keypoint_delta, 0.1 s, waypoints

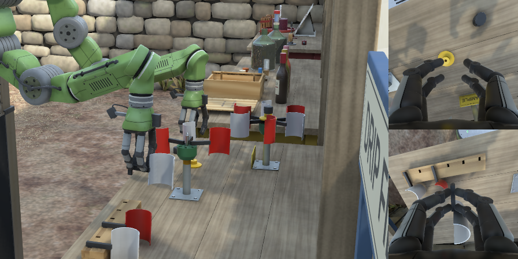R -132 526 1533, -4 100 -3, 34 4 94, 3, tips 18 -10 146, 18 9 146, -18 9 147, -18 -10 147. L 5 607 2115, 0 100 0, 49 0 87, 37, tips 19 27 147, 18 -26 147, -18 -26 147, -18 26 146. Base. Camera 718, 0 27 96, 100 -1 0

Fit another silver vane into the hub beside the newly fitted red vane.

R550499590505501507506500496t500512495i500482491m500480490r500520491 L500500500498500495502500503t500500500i500500500m500499500r500500500 B500501500
